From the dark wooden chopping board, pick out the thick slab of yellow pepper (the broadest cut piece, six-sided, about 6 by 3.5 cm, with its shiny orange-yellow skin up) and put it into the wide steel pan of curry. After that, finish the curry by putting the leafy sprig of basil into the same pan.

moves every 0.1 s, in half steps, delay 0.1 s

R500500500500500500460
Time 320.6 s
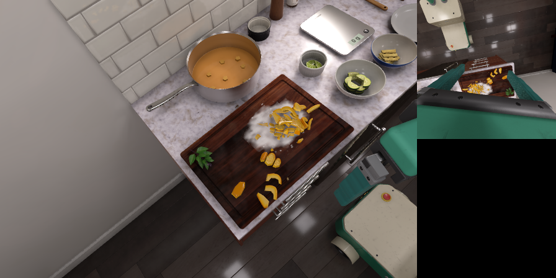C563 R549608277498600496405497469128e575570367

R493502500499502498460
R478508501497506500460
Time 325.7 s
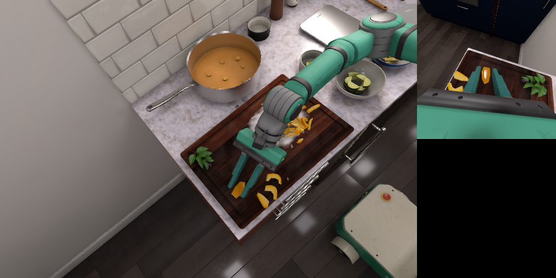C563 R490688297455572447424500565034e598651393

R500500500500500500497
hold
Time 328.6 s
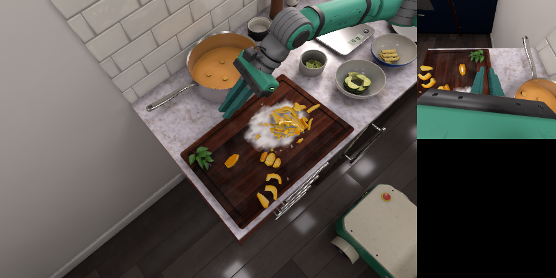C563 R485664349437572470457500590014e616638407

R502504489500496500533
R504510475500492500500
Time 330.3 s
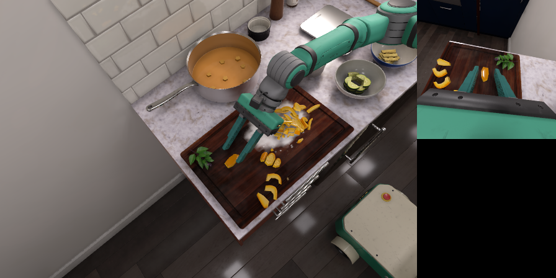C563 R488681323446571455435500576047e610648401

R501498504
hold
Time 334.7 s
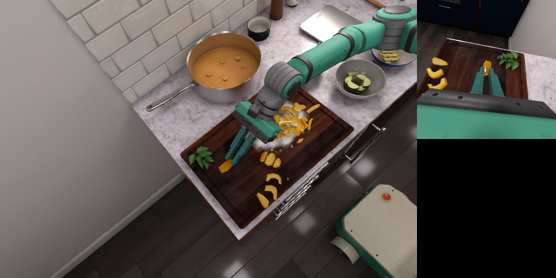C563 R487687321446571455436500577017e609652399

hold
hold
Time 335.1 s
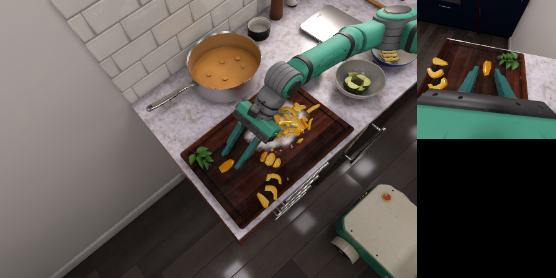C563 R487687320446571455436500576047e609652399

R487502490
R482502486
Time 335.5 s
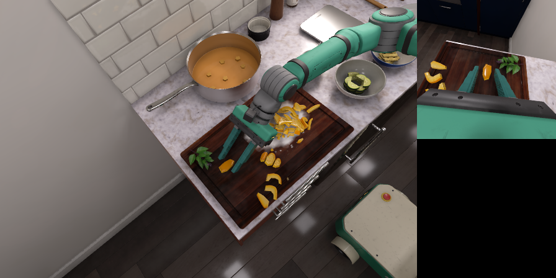C563 R483688317447571455435500576047e605651398

R488502494
R493502498
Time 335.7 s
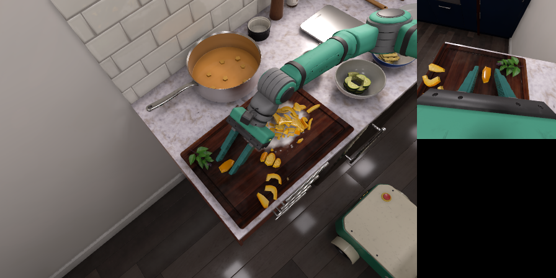C563 R482688316446571455435500576047e603651396

hold
hold
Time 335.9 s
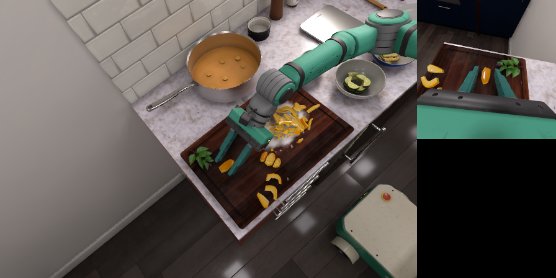C563 R481688316446571455436500576047e603651396

R500500500500500500497
R499500498500500500496
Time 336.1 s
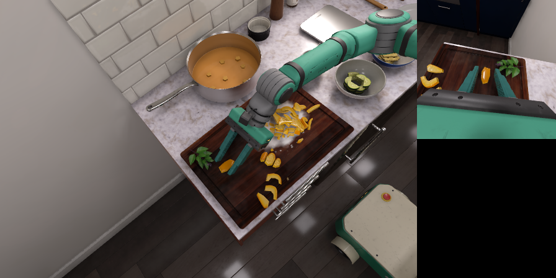C563 R481688317446571455436500576047e603651396

hold
R500498500500500500497
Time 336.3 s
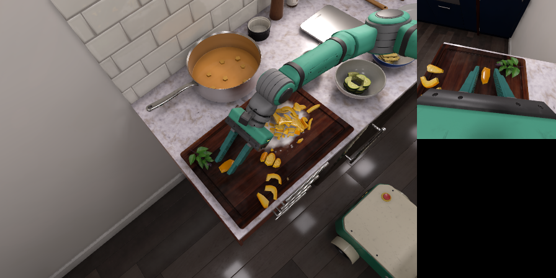C563 R481688316446571455436500576043e603651396

hold
R500500500500500500497
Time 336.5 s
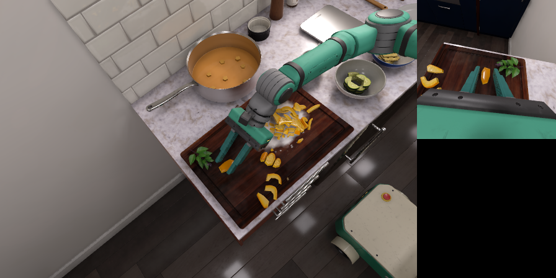C563 R481688316446571455436500577040e603651396

hold
R500500500500500500497
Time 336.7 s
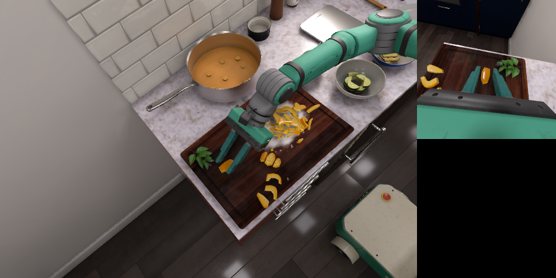C563 R481688316446571455436500577038e603651396

hold
R500500500500500500497
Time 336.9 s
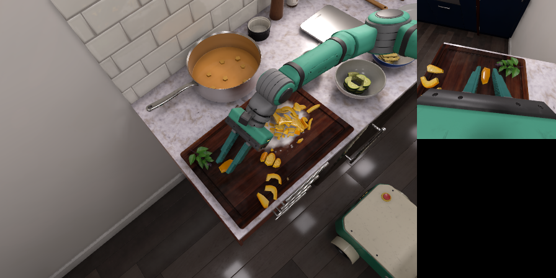C563 R481688316446571455436500577035e603651396

hold
R500500500500500500497
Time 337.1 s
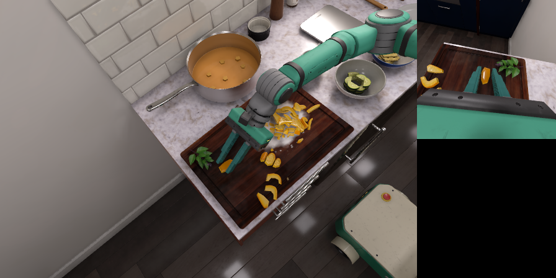C563 R481688316446571455436500577032e603651396

hold
R500500500500500500497
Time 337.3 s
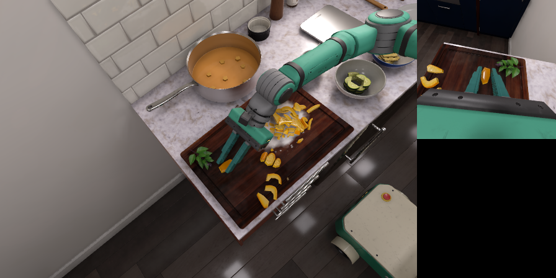C563 R481688316446571455436500577029e603651396

hold
R500500500500500500497
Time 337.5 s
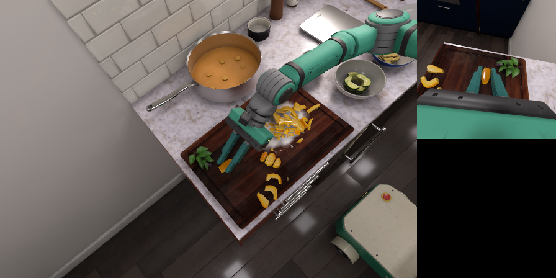C563 R481688316446571455436500577026e603651396

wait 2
R500500500500500500496
R500500500500500500509
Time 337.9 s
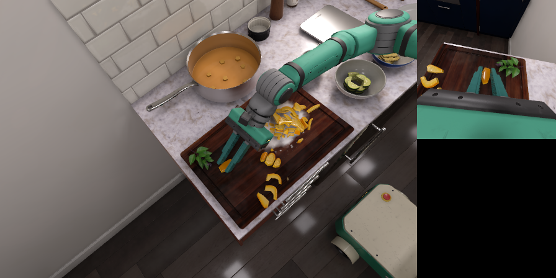C563 R481688316446571455436500577025e603651396

hold
hold
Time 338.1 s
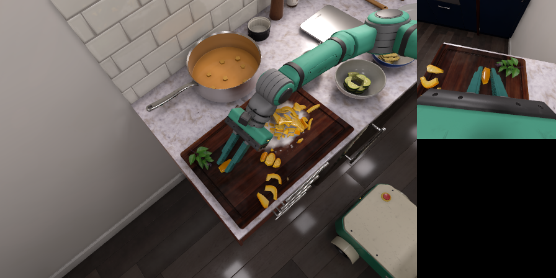C563 R481688316446571455436500576025e602651396

hold
hold
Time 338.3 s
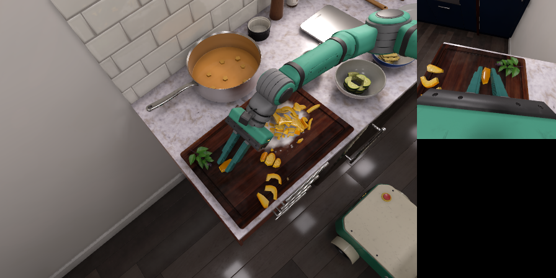C563 R481688317446571455436500577025e603651396

hold
hold
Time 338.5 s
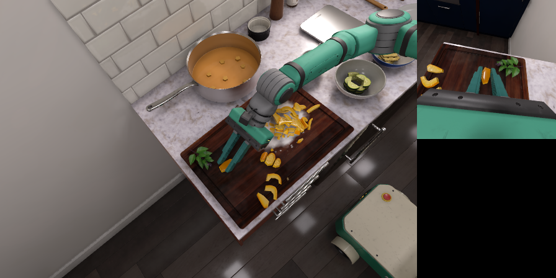C563 R481688317446571455436500577025e603651396

hold
hold
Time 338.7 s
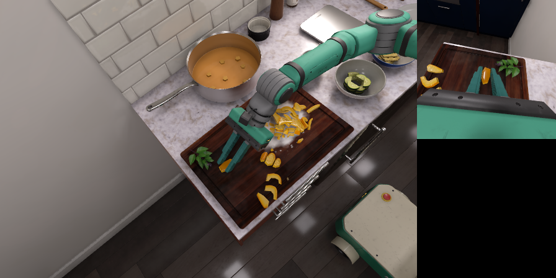C563 R481688317446571455436500577025e603651396

R499500496
R498500494
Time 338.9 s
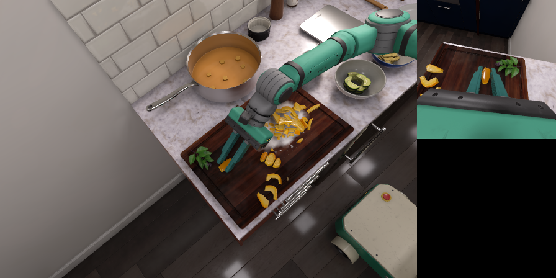C563 R481688317446571455436500577025e603651396

hold
hold
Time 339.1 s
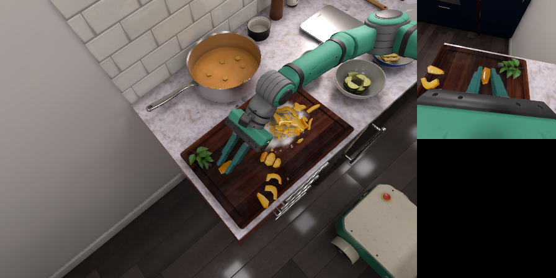C563 R481688315446571455435500576025e602651396

R501500504
R500490507
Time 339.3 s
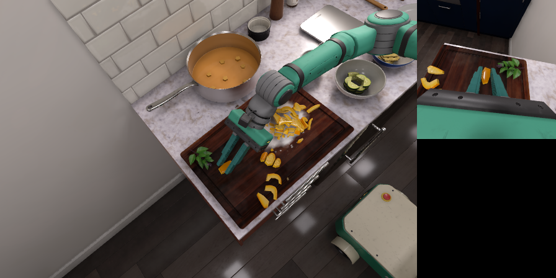C563 R481688315446571455435500576025e602651396

R500474507
R500454517500504500500
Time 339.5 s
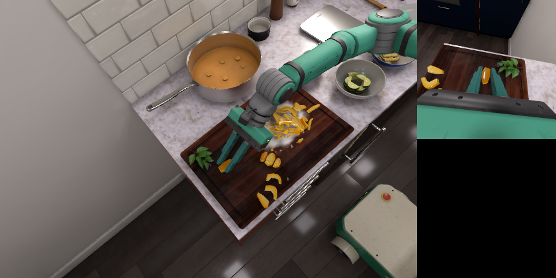C563 R481686317446571455436500577025e602650396

R499436538500508500500
R497432562500514500500
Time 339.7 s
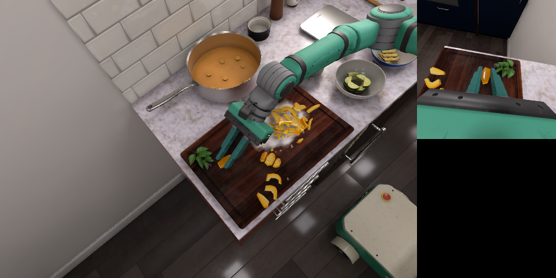C563 R481681319445571456437500578025e602648397

R496440585500520500500
R497452600500522500500
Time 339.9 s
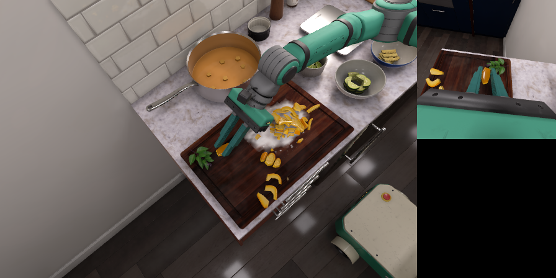C563 R480674327443571460442500582025e604644400

R497462607499524498500
R497466610500526500500
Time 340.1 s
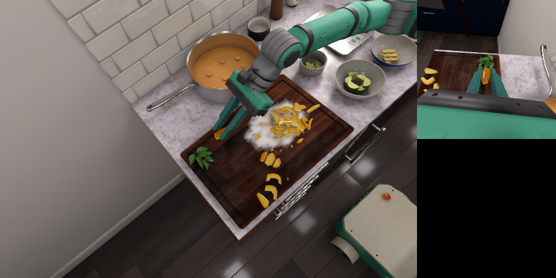C563 R480668341439571466452500588025e610639404

R498472611502528499500
R498480611502528499500e528486514
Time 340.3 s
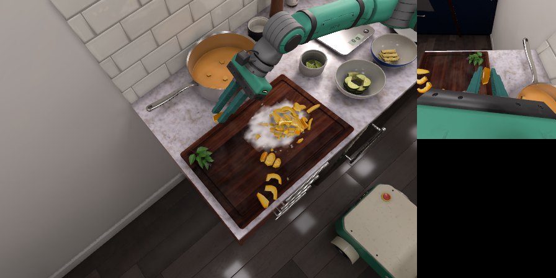C563 R480665351436571471459500591025e612638405

R496484615500528497500e524488512
R498490614500530497500
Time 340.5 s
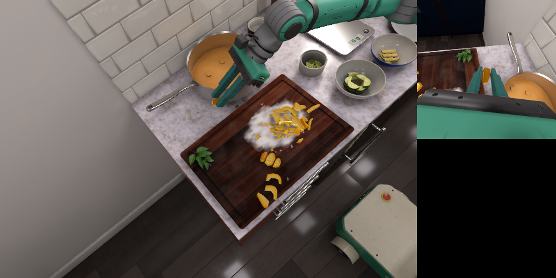C563 R480663363434572478468501595025e615636407

R500496614502530496500
R500502614502530496500
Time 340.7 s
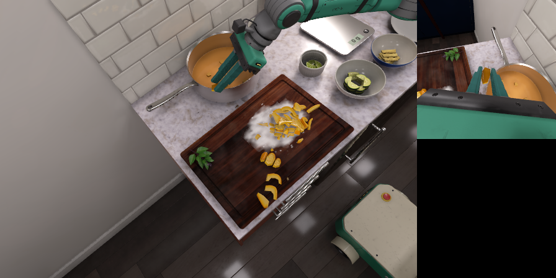C563 R480662379433573487482501598025e619634409

R499508616502530496500
R496520605502526496500
